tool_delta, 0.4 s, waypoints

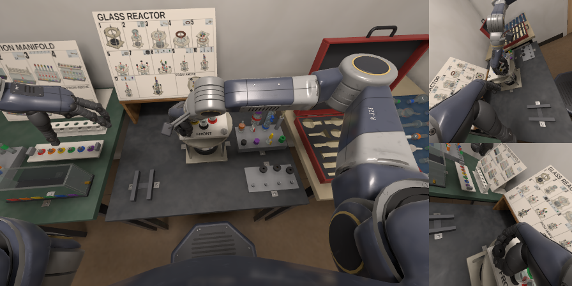R -102 449 332, 0 100 0, -72 0 69, 20, tips 12 29 124, 25 63 126, 6 64 125, -10 41 57, -21 41 52. L -322 325 240, 0 100 0, -86 0 -51, 96, tips 15 11 123, 24 -105 124, 6 -105 125, -10 -40 66, -22 -39 59. Base. Camera 619, 0 84 54, 100 0 0

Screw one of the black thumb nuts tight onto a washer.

R499501500500499537485t510536483i496480491m500485492r500502499l500500500 L500500500t500500500i500500501m500500500r500500499l500500500 B500500500
